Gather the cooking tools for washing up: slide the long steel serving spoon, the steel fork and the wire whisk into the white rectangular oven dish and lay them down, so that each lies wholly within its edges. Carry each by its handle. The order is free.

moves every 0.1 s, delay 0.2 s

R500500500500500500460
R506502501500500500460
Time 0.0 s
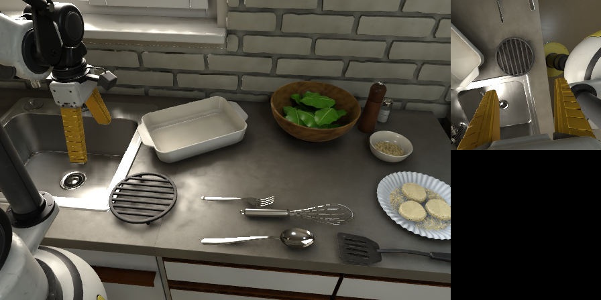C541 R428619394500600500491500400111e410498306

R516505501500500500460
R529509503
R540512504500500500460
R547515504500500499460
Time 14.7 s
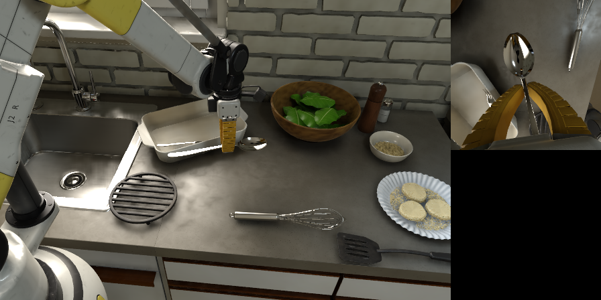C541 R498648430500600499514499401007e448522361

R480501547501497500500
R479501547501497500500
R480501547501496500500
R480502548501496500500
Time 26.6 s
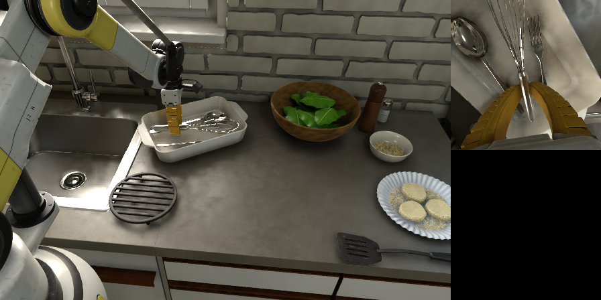C541 R460670469500600500499500400019e435544387

R500504500
R500501500
hold
hold
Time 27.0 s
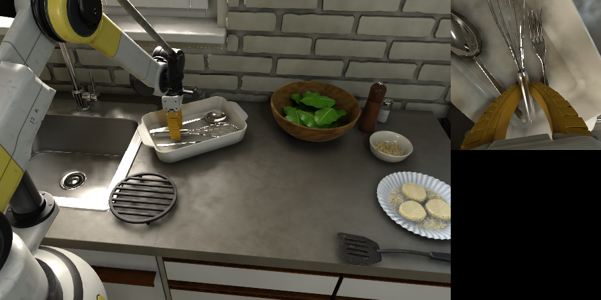C541 R460673469500600500499500400019e435546388

hold
hold
hold
hold
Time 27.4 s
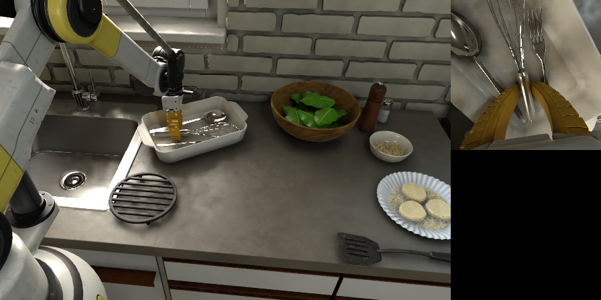C541 R460673469500600500499500400032e435546388

hold
R500489500
R500476500500500500540
R500463498500500500540
R501455495500500500540
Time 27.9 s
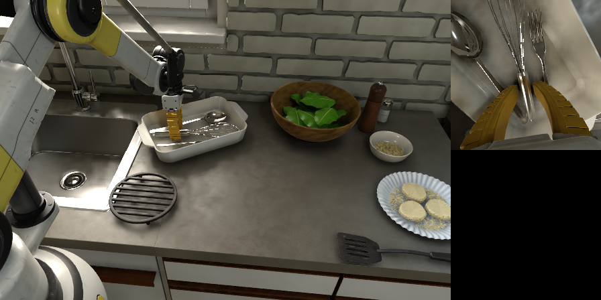C541 R460670469500600500499500400032e435542386

R502455486500500500540
R503458476500500500540
R504464466500500500540
R505469458500500500539
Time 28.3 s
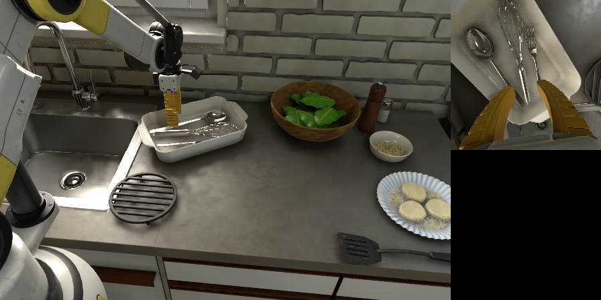C541 R461651465500600500499500400071e433529376

R506475454
R507479452
R506483453
R506486455
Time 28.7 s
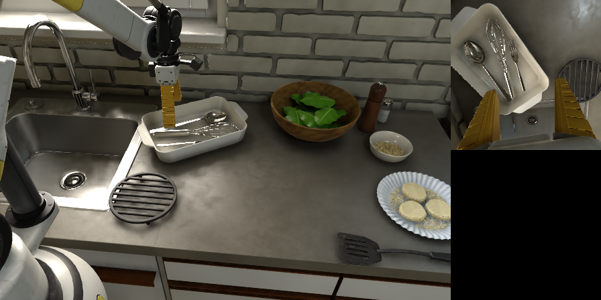C541 R463638446500600501499501400111e431515360

R505489463
R503493474
R502498488
R501500496
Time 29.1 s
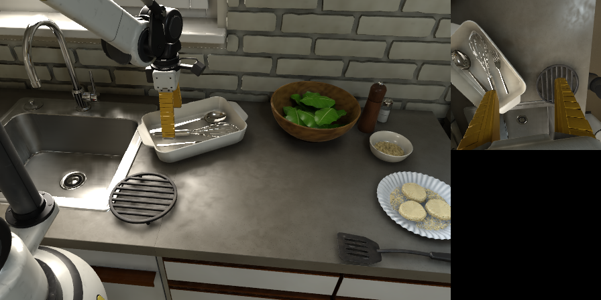C541 R466632429500600501499501400111e429507348

R500500500
hold
hold
hold
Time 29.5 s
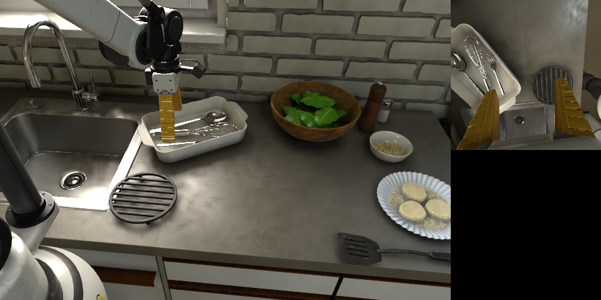C541 R466632427500600500499500400111e429507348

hold
hold
hold
hold
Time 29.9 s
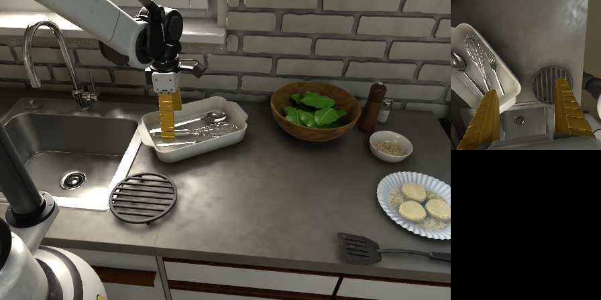C541 R466632427500600500499500400111e429507348

hold
hold
hold
hold
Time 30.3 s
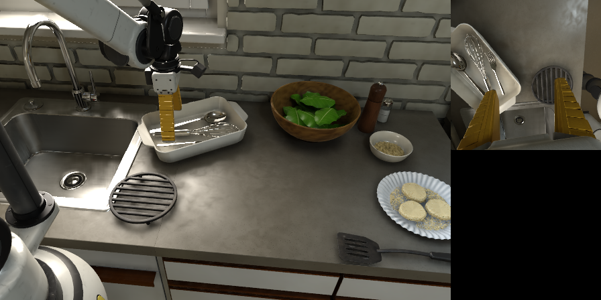C541 R466632427500600500499500400111e429507348

done
